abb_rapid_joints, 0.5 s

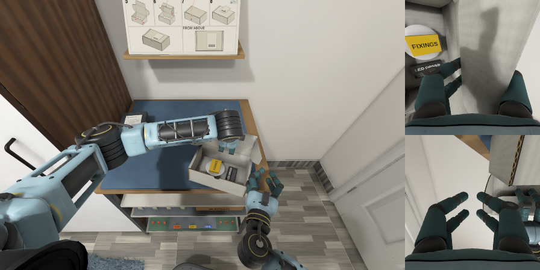R joints 5 32 -65 119 -65 -77 -1, 440 -114 144, 98 -15 -12, 15 99 2, 14, tips 19 -15 131, 19 15 131, -19 15 131, -19 -14 131. L joints 64 20 -77 95 37 -82 -112, 557 20 155, 53 -4 -85, 85 -5 53, 24, tips 18 22 130, 19 -18 130, -19 -19 130, -19 20 130. Torso joints 749. Base. Head 14 48. Camera 128 19 647, 65 16 -74, 24 -97 0
T_ROB_R: MoveAbsJ [4.9,32.5,-65.3,119.2,-65.0,-77.4,-1.3], vmax, fine, tool0;
T_ROB_R: g_MoveTo 13.7;
T_ROB_R: Set_thumb [18.7,-14.7,130.8];
T_ROB_R: Set_index [18.6,15.2,130.6];
T_ROB_R: Set_middle [-18.6,15.1,130.7];
T_ROB_R: Set_ring [-18.6,-14.5,130.6];
T_ROB_L: MoveAbsJ [64.4,20.5,-77.2,94.8,36.8,-82.1,-112.0], vmax, fine, tool0;
T_ROB_L: g_MoveTo 23.8;
T_ROB_L: Set_thumb [18.5,22.2,130.5];
T_ROB_L: Set_index [18.6,-17.7,129.5];
T_ROB_L: Set_middle [-18.6,-18.7,129.7];
T_ROB_L: Set_ring [-18.6,20.5,130.0];
Set_torso [748.8];
Set_base [0.0,0.0,0.0];
Set_head [13.9,48.0];

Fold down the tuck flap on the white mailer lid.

T_ROB_R: g_MoveTo 13.5;
T_ROB_R: Set_thumb [18.7,-14.8,130.8];
T_ROB_R: Set_index [18.6,15.3,130.6];
T_ROB_R: Set_middle [-18.6,14.5,130.8];
T_ROB_R: Set_ring [-18.6,-13.9,130.8];
T_ROB_L: MoveAbsJ [64.5,19.9,-77.2,92.8,36.7,-81.1,-112.7], vmax, fine, tool0;
T_ROB_L: g_MoveTo 28.5;
T_ROB_L: Set_thumb [18.5,23.7,130.6];
T_ROB_L: Set_index [18.6,-20.5,130.2];
T_ROB_L: Set_middle [-18.6,-21.8,130.6];
T_ROB_L: Set_ring [-18.6,23.4,131.0];
